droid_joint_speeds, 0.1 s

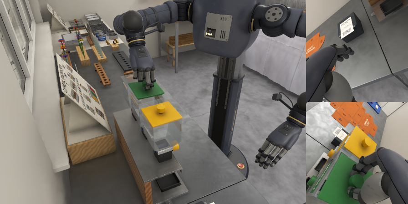R joints 85 26 -70 84 83 -73 -5, 598 -33 397, 2 -8 -100, 49 87 -6, 19, tips 15 28 124, 24 61 126, 6 63 125, -10 42 56, -22 42 51. L joints 41 89 -73 113 64 -24 17, 430 399 165, 0 0 -100, -94 34 0, 96, tips 15 23 117, 22 -117 118, 4 -118 118, -12 -118 115, -28 -115 95. Torso joints 809. Base. Camera 1150 464 819, -63 -54 -56, -62 78 -5

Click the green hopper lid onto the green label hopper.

[-0.04, -0.01, -0.03, 0.03, -0.09, 0.05, 0.12, 0.96, 0.000, 0.000, 0.000, 0.000, 0.000, 0.000, 0.000, 0.000, 0.000, 0.000, 0.000, 0.000, 0.000, 0.000, 0.000, 0.00, 0.00, 0.00, -0.01, 0.02, 0.01, -0.02, 0.00, 0.000, 0.000, 0.000, 0.000, 0.000, 0.000, 0.000, 0.000, 0.000, 0.000, 0.000, 0.000, 0.000, 0.000, 0.000, 0.000, 0.000, 0.000, 0.00]
